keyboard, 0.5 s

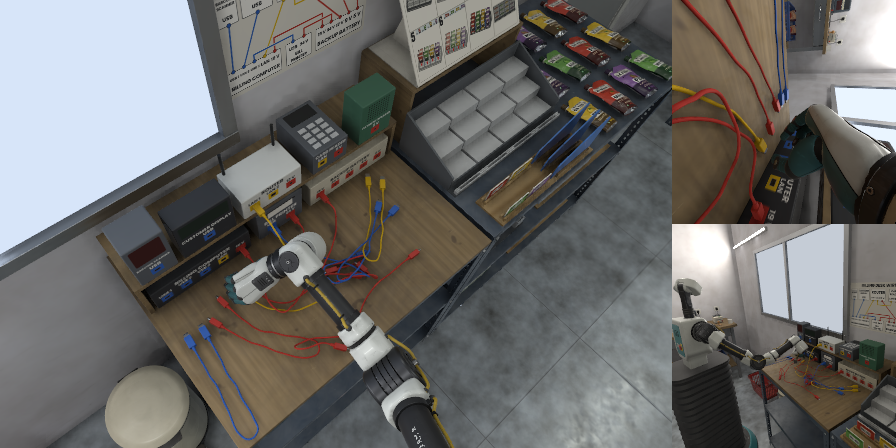R -183 1087 464, -59 71 38, -54 0 -84, 14, tips 15 26 124, 15 68 125, 6 43 74, -10 40 66, -21 39 60. Base. Camera 1967, 4 86 51, 100 -5 0

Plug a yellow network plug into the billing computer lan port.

> a1 f19 w2 q1
